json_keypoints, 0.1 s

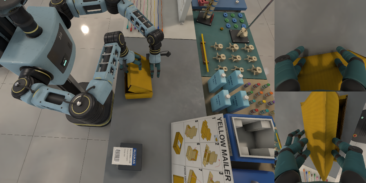R 461 -5 155, 32 3 -95, -94 -9 -32, 60, tips 19 -38 131, 19 38 131, -19 38 131, -19 -36 131. L 588 41 56, 7 -30 -95, 9 -95 31, 81, tips 19 49 131, 19 -48 131, -19 -49 131, -19 48 131. Base. Camera 514 -439 825, -3 39 -92, 100 6 -1
{"right": {"points": [422.7, -8.4, 269.2, 498.5, -0.9, 168.3, 423.5, -8.2, 142.7], "thumb": [18.6, -38.2, 131.0], "index": [18.6, 37.6, 130.8], "middle": [-18.6, 38.4, 130.9], "ring": [-18.6, -35.7, 131.3]}, "left": {"points": [579.0, 77.5, 170.5, 592.3, -6.5, 72.0, 582.8, 89.0, 40.9], "thumb": [18.7, 48.8, 131.3], "index": [18.6, -48.2, 131.0], "middle": [-18.6, -49.0, 131.1], "ring": [-18.6, 48.5, 131.4]}, "base": [0.0, 0.0, 0.000]}

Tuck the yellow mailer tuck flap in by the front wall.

{"right": {"points": [417.4, -9.4, 259.2, 495.0, 0.0, 160.3, 423.3, -8.2, 133.3], "thumb": [18.6, -37.8, 130.9], "index": [18.6, 35.3, 131.0], "middle": [-18.6, 36.1, 131.1], "ring": [-18.6, -35.3, 131.2]}, "left": {"points": [578.3, 77.3, 170.2, 592.1, -6.9, 71.8, 582.1, 88.9, 40.5], "thumb": [18.7, 49.0, 131.2], "index": [18.6, -48.6, 131.4], "middle": [-18.6, -48.4, 131.2], "ring": [-18.6, 49.1, 131.5]}}
